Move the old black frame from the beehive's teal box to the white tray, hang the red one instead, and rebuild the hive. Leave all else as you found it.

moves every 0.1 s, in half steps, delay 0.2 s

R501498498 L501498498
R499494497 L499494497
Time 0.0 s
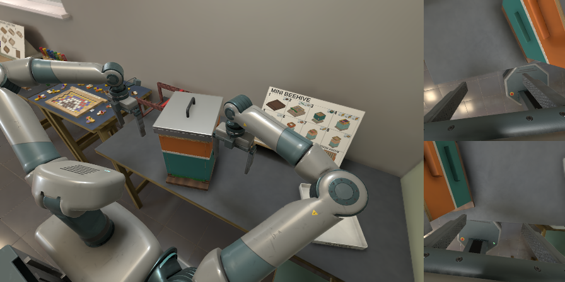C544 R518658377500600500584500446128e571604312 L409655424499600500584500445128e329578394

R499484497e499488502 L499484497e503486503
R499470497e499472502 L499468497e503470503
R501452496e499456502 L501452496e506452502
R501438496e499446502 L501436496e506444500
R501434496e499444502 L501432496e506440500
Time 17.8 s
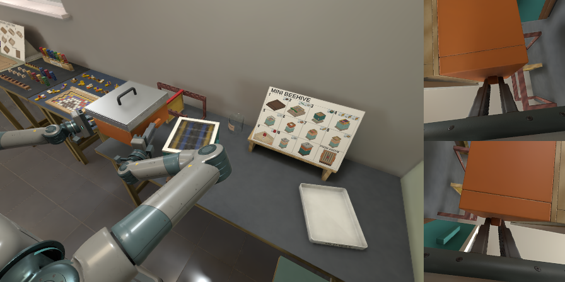C544 R428659430513501599500400501019e494625349 L374659458577500563500600500019e246649377

R468632501e452598508 L484630498
R472620500e458586504 L489622496501498498500
R475606499e461576501 L489610496
R477592500e464566499 L489598496
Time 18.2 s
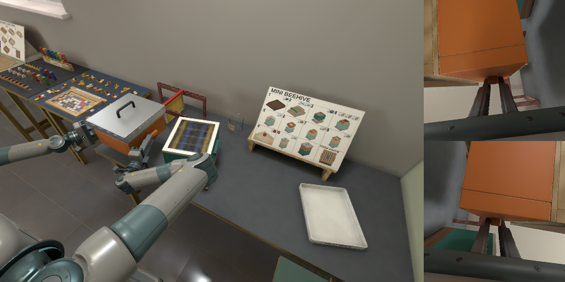C544 R423679431514501599500400501019e487640350 L369679460578501562499600500019e250670365

R478592501e463568497 L491598495
R481596499e466578487 L493604495
R485594499e476588474 L498598495
R488582498e479582471 L502584494
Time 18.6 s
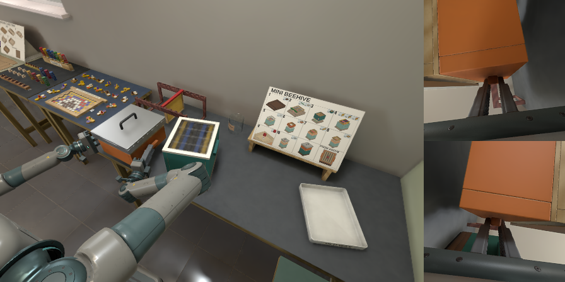C544 R421696431513501599500400502019e482651349 L367696460579501562499600500019e265696348

R493562497 L505562493
R493544497 L507544494
R494528498 L506530496
R494520498 L503520497
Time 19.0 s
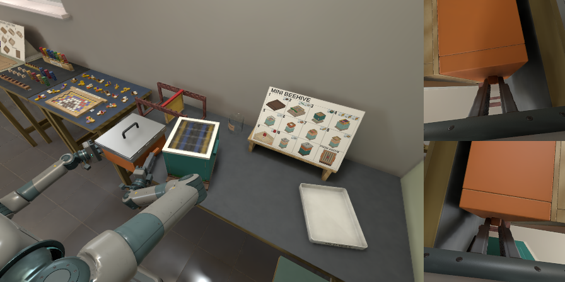C544 R420710431513502599500400502019e479662345 L366710460578501562499600499019e277706340

R497508497 L503508497
L505504498
hold
hold
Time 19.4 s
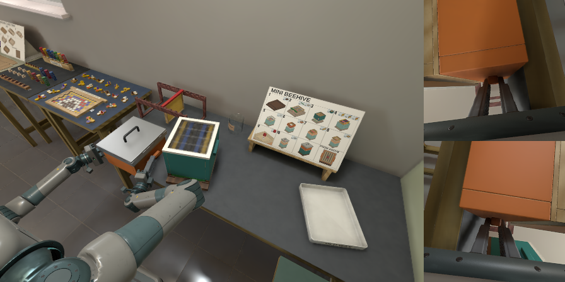C544 R420714431513500599500400500019e478665344 L366714460578500563500600501019e281708339

hold
R496498499500498500515 L504502500498498499515
hold
hold
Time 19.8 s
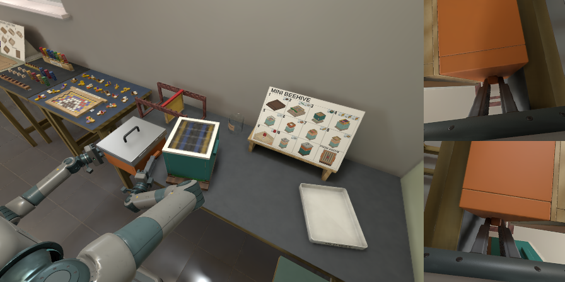C544 R420714431513500599500400500019e478665344 L366714460578500563500600500019e281708339

hold
R497496497
hold
L504496495
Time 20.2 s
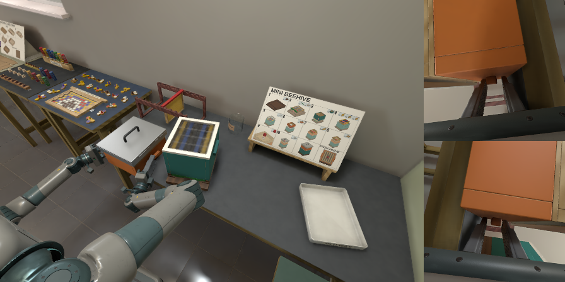C544 R420714431513500599500400500034e478665344 L366715460577500564500600499034e281709339

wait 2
R500496494 L491496495
R504496489 L479494494
R513496477 L457492495
R523496466e526496488 L442490495
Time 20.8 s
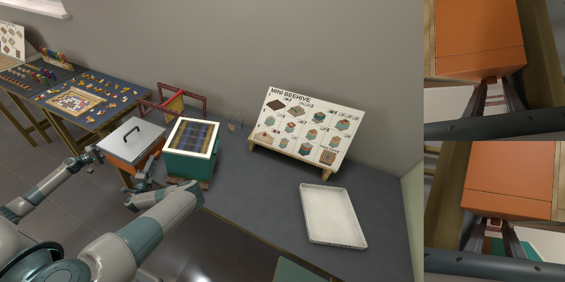C544 R420714430512500599500400500034e478665344 L365714460577500563500600499034e280709338

R528494459499500502500 L446484497494498498500
R529488457499500504500e539500474 L461476496486494497500
R524480469495502507500 L476464495474490495500
R518472481493502508500 L485458494466488494500e375398554
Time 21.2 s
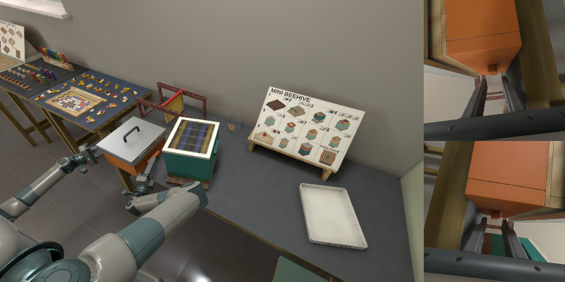C544 R423714425512501599500400501034e483664342 L357713459577501564501600497034e274706337

R514468492490504509500 L491456495466488494500
R509466499490504509500 L498456493470490493500
R509468499489504511500 L495464492475490493500
R509468499489504511497 L490468492477490494500
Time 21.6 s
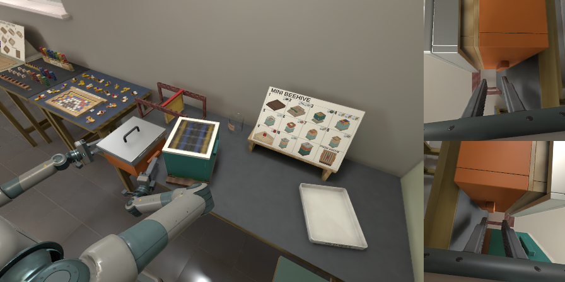C544 R426709423513506599505400505034e488662340 L356707459573510568505598480034e254688348

R509458499486504514500 L486466491470488493500
R511446500483506517500e525454507 L486460491462486492500
R514434503479508522500 L484454492455484494500
R514430503476508523500 L482454491452484493503
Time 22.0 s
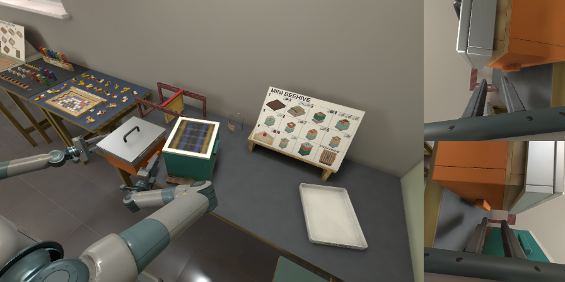C544 R427704424515514598512401512031e491657340 L355701458569517570511594467034e243664363

R512428502476508523500 L483452489452484493500
R513428500476508523500e528436506 L485452488450482492500
R513428499476508525497 L488450487450482492500
R513428500476510525500 L488450485450482492500
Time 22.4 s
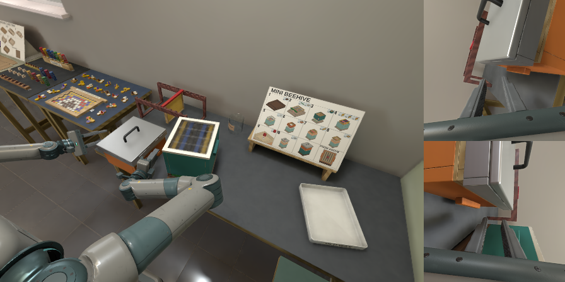C544 R429693425517529594525406524031e496648341 L353694457564531570519582446037e239645371

R513430500476510525500 L488450485450484492500
R511432498475510523500 L491448484452484491500
R511434498475510523500e518434504 L491446484452482491500
R512434496475510523500 L494446481452482491500
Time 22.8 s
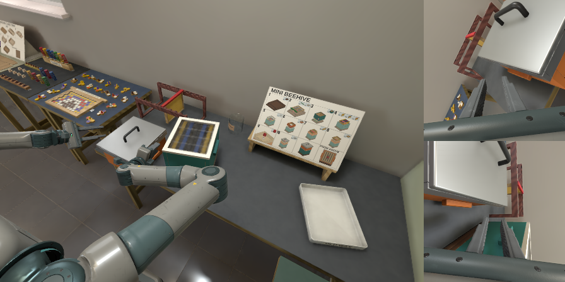C544 R431683425517543589538414534028e500638341 L350686456559546566529564429037e238632374

R512438496475512523500 L498446478452480491500
R513440494475512523500 L501446475452478491500
R514444492475512523500 L507448469454476491500
R514448492475514521497 L511450464453474493500
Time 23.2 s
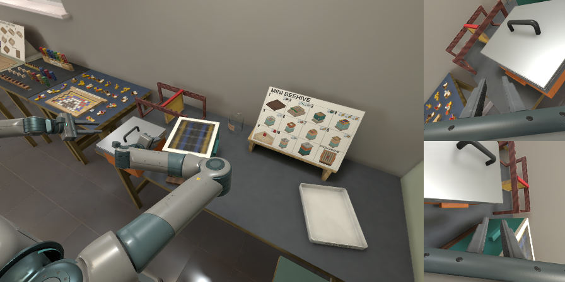C544 R433673425516557581550425543028e502629342 L349678454555559559541543419037e238626375

R512450490475514521500 L518452458457472495500
R512454490475516521500 L521454455459470495500
R513456488473516520500 L527458450461466496500
R514462486474516518500 L532462448462464499500
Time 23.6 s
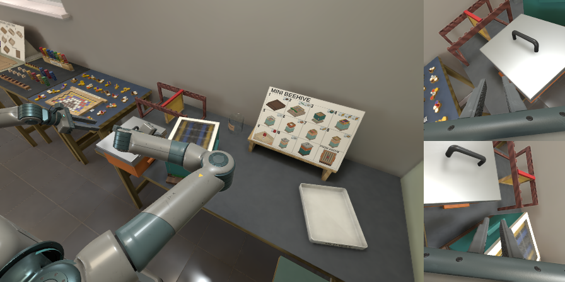C544 R435666424514569571561437548025e503622342 L352671448550570551554521419037e241623379

R513464483474516518500e499462504 L537466446463462501500
R513468483474518518500 L541470443467460503500
R513470481475518516500 L544474439469458503500
R513474481473520516500 L545478436470458506500
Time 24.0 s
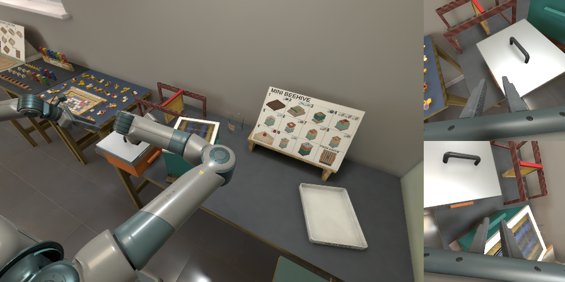C544 R437660422513580559571451550025e503616342 L357665440541579545570505428037e249622387

R512478479474520514500 L546480434472458507500e598482570
R514482480474520514500 L548480435472458507500
R514484480474520514500 L548480435472456507500
R515488478474520514500 L549482433472456507500
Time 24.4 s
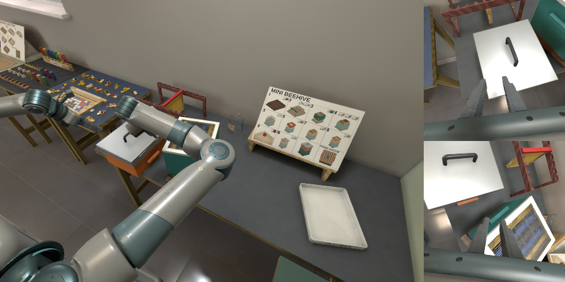C544 R439657420512588546580464548025e501612344 L364662431529587540584497446037e262620398

R513488477474520512500 L549480433472456507500
R514490475474520512500 L549480431472456507500
R512490474474520512500 L549480431472456507500
R511490476474522512500e492498505 L550480429472458507500e601464538
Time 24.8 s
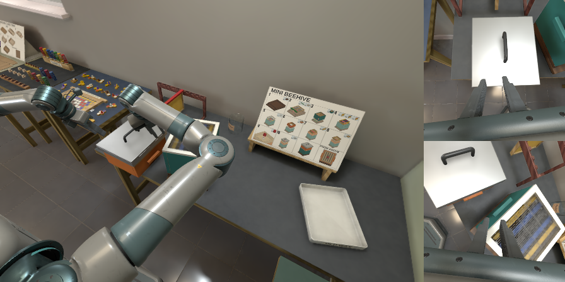C544 R441655417510594532587477543025e500610345 L371660421517593532594493468037e278617407

R511488476474522512500e489482507 L552478430472458507500e593446530
R511488476474522512500e492468505 L552478430472456507500e588434522
R513486477474520512500e492466504 L552476428472456507500e585428517
R511488476475520510500e493466502 L553478426470456506500e582442514
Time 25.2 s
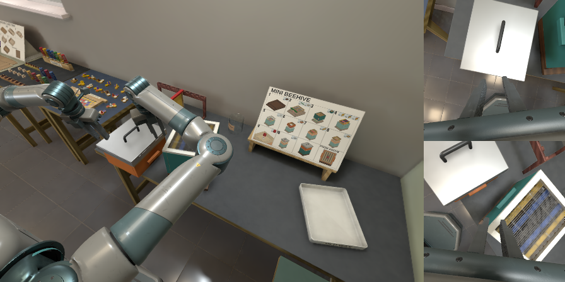C544 R442654413506598517593488536025e499607346 L379657411508598520599494491037e293610412

R510490480479516509500e492470504 L552478430472460507500
R506492483482514508500e496470499 L547480436474464505500
R504492489487510506500 L538484448482470504500
R503494491492508505500 L527488461486478503500
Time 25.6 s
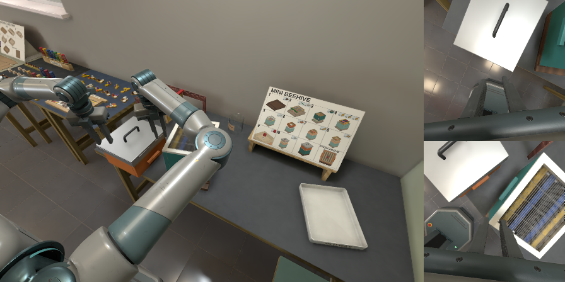C544 R444653410502600504596497528025e498602345 L387654400502600506599498515037e305601414

R503496493495504502500 L516492474
L507494486496494500500
hold
R499498497
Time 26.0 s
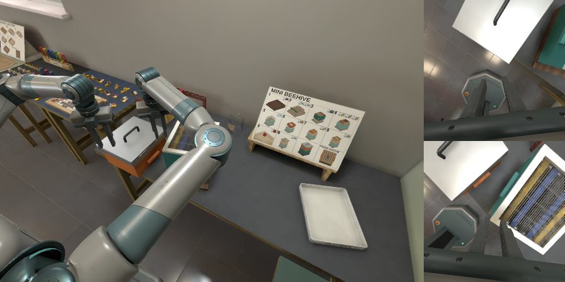C544 R445652410500600500597500525025e498601345 L391653396500600500597500524037e311600414

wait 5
R501498496 L501500496
hold
hold
hold
hold
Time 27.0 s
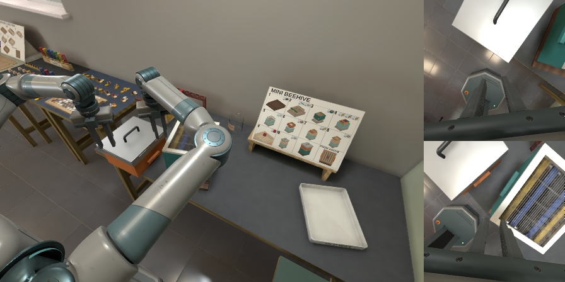C544 R445652409500600500597500525025e498601345 L391653395500600500597500524037e311600414

B501501499
B507504492
B516509481
B526514469
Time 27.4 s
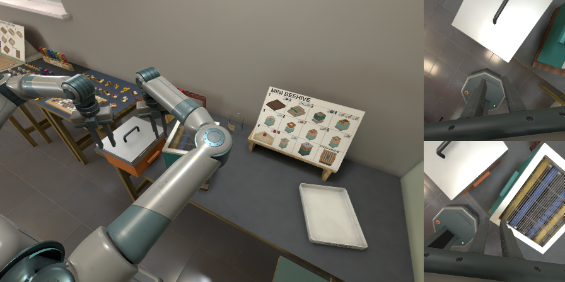C544 R446652409500600500597500524025e499601345 L392652396500600500597500523037e312600416

B534518460
B541521451
B546523445
L500496496 B550525441
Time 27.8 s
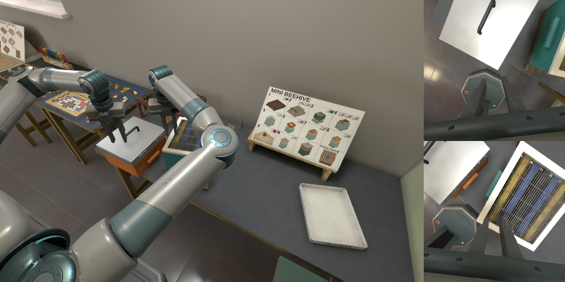C544 R460652416500600500599500513025e505601346 L405653408500600500599500513037e327601436

B552525439
B551525439
B548524442
B544522447
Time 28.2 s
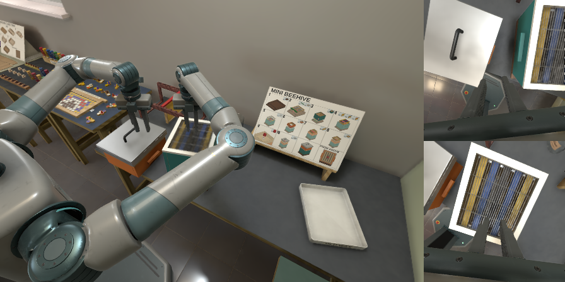C544 R483652421500600500600500495025e516601344 L428653424500600500600500495037e357600465

B538519454
B530516463
B522512473
B512507485
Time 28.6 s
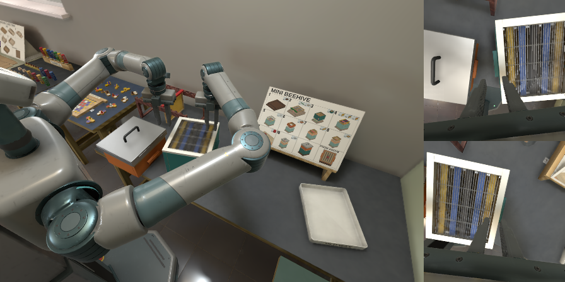C544 R502652423500600500598500482025e524600341 L448653433500600500598500481037e383600483

hold
hold
hold
hold
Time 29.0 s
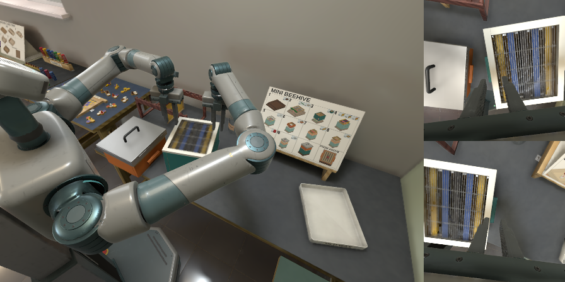C544 R505652422500600500598500479025e525600341 L451653433500600500598500479037e388600486

hold
hold
hold
hold
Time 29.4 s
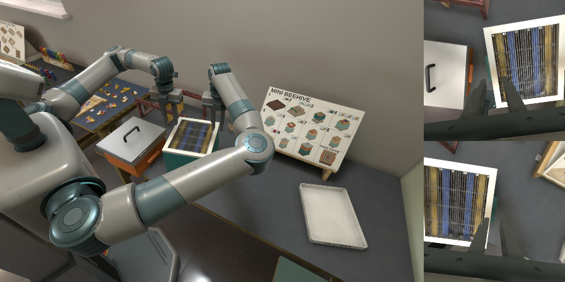C544 R506652423500600500598500479025e525601341 L452653434500600500598500479037e388600486

hold
hold
hold
L500506500
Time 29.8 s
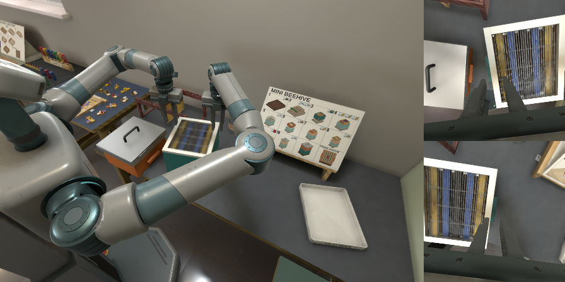C544 R505652422500600500598500479025e525601341 L451653433500600500598500479037e388600486

L498516499
L499536502
L498554506
L500566506
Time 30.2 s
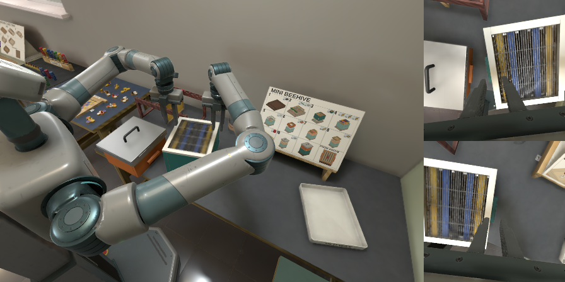C544 R506652422500600500598500479025e525601341 L452655434500600500598500479037e388602486

L500568506
L499558504
L499546502
L500532500
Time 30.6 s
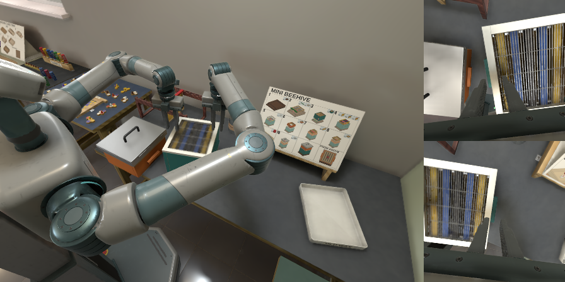C544 R506652422500600500598500479025e525601341 L452665435500600500598500479037e387608487

L498524499
L498516499
hold
hold
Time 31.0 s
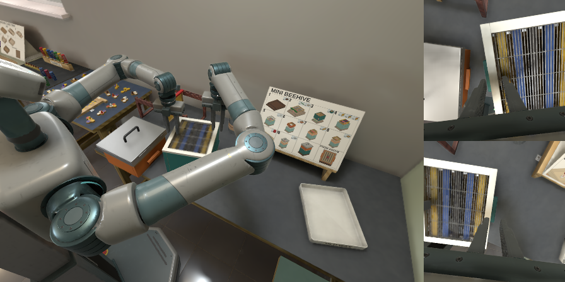C544 R506652422500600500598500479025e525601341 L452670435500600500598500479037e386611488

L499500497500500500463
L499498497
hold
hold
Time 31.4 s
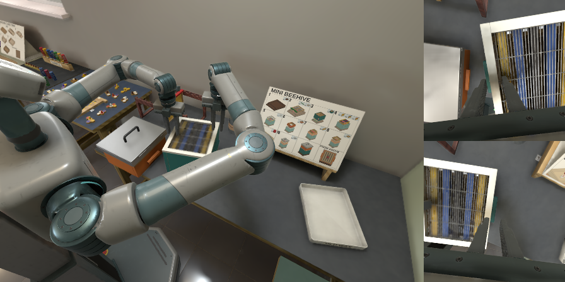C544 R506652422500600500598500479025e525601341 L452670435500600500598500479018e386612488

hold
R492500499 L489496500
R485502501 L478494502
R468506505 L455492507
R452510510 L432492511
R430516517 L411492516
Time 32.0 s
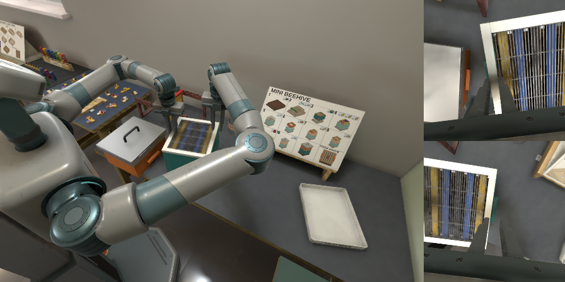C544 R505653423500600500598500479025e525601342 L450670436500600500598500479018e384612488

R413520521 L397494519
R400524522 L390496521
R395528523 L390496521
R402538521 L395498519
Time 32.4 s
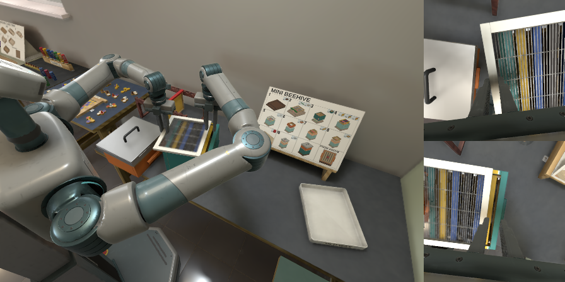C544 R494655425500600500598500479025e522602347 L437670438500600500598500479018e370612492

R416546518 L405498516
R440554512 L423498512
R464558506e491534518 L446498508
R483550500e497528507 L470496501
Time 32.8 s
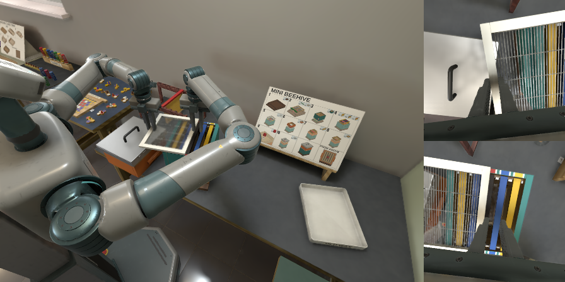C544 R480661429501600500598499479025e518606355 L421670442500600500598500479018e354612494

R494536498
R499520497
R499510497
R499502497
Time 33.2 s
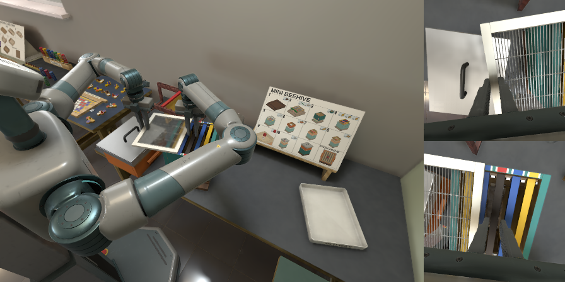C544 R476669430500600500598500479025e518610356 L415670442500600500598500479018e350612494

hold
hold
hold
hold
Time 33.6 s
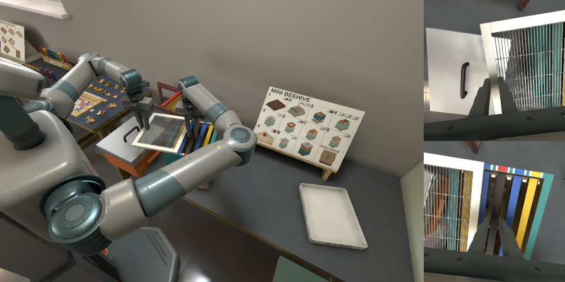C544 R476670430500600500598500479025e518610356 L415670443500600500598500479018e350612494

hold
hold
R501498496 L501496496
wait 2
R500502496
R500508496500498500500
R500516496
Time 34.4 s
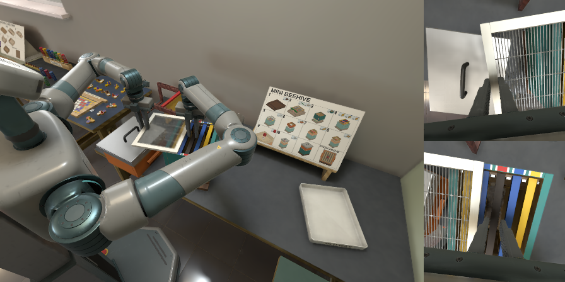C544 R477670430500600500598500479025e518610356 L416669442500600500598500479018e350611494

R500522496
R500526496
R500528496
R500524496
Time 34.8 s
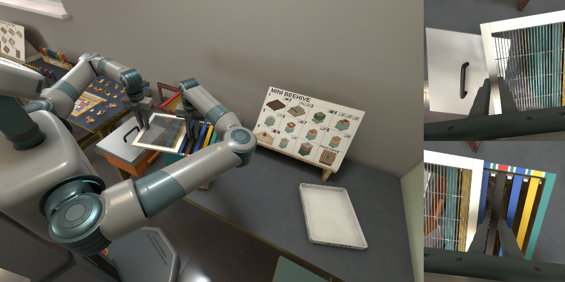C544 R477673430500600500598500480025e518612356 L416669442500600500598500479018e350611494

R500520496
R499512497
hold
hold
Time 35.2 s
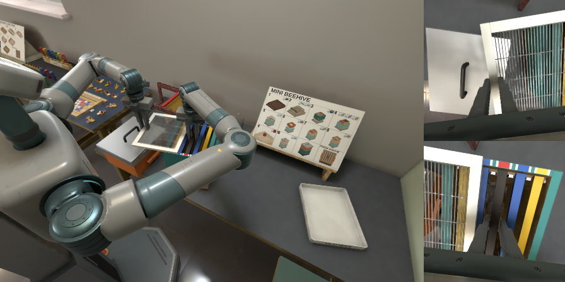C544 R477677429500600500598500480025e518614355 L416669442500600500598500479018e350611494

R501500498500500500475
hold
hold
hold
